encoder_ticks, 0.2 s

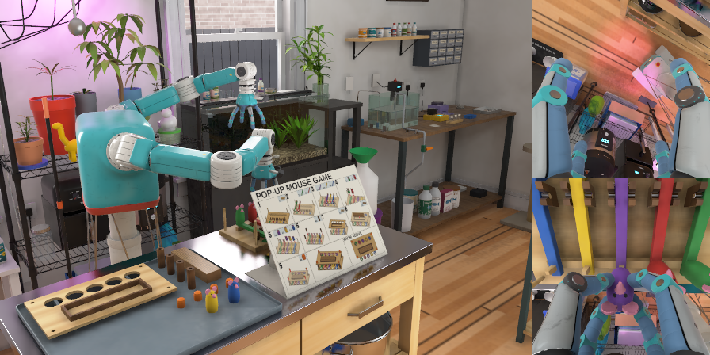R joints 66 56 -55 98 -96 97 77, 478 -265 1026, 0 0 -100, -91 41 0, 24, tips 0 -19 123, 18 0 123, 0 18 123, -20 0 122. L joints 107 30 -71 54 -77 105 -41, 541 95 1226, 0 0 -100, 0 -100 0, 126, tips 0 73 123, 73 0 123, 0 -73 123, -73 0 123. Torso joints 513. Base. Camera -110 -1872 1625, 33 90 -29, 94 -35 -2
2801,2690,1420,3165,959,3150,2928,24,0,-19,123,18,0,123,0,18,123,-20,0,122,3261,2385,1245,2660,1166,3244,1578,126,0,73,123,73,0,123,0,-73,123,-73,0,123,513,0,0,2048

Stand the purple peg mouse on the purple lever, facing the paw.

2794,2695,1417,3181,946,3141,2931,9,0,-10,118,4,0,117,1,4,117,-7,0,117,3261,2384,1245,2659,1166,3244,1578,126,0,73,123,73,0,123,0,-73,123,-73,0,123,513,0,0,2048
